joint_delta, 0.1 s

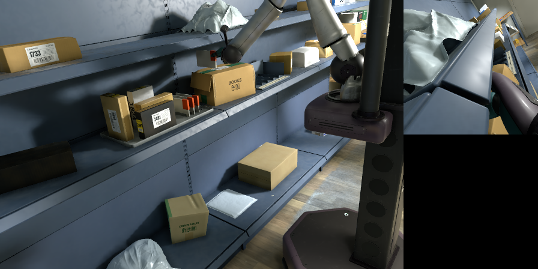R joints -20 28 -1 106 76 -61 38, 652 10 1030, 97 -5 -22, -5 -100 0, 6, tips 15 36 124, 23 57 125, 6 56 125, -10 42 56, -22 41 51. Torso joints 585. Base. Camera -316 1126 1258, 65 -65 -39, -73 -67 -10

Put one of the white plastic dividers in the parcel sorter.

R563478465535435558538494t502520492i499491497m499490495r500500500l501500500 B500500500
